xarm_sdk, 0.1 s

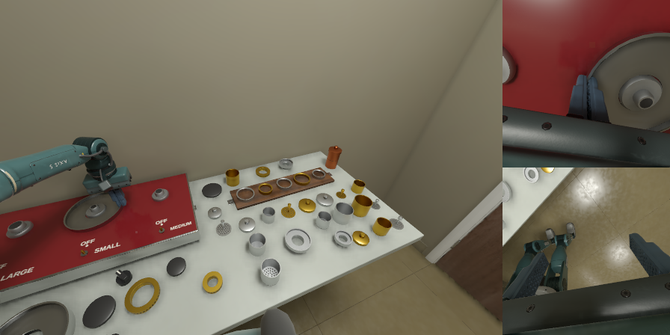R 358 -401 384, 0 0 -100, 0 -100 0, 110. L 528 490 77, -1 0 -100, -46 89 0, 2. Base. Camera 115 9 571, 79 8 -60, 11 -99 0
right.set_servo_cartesian([357.6, -400.9, 383.9, -179.9, 0.0, -0.1])
right.set_gripper_position(850)
left.set_servo_cartesian([527.6, 489.8, 77.0, -179.9, -0.5, -152.7])
left.set_gripper_position(15)
base.move(0.0, 0.0, 0.0)

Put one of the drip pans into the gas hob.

right.set_servo_cartesian([357.6, -400.7, 383.9, -179.9, 0.0, -0.1])
left.set_servo_cartesian([527.5, 490.7, 77.9, -180.0, -0.4, -152.8])
left.set_gripper_position(94)
base.move(-0.1, 0.0, 0.0)
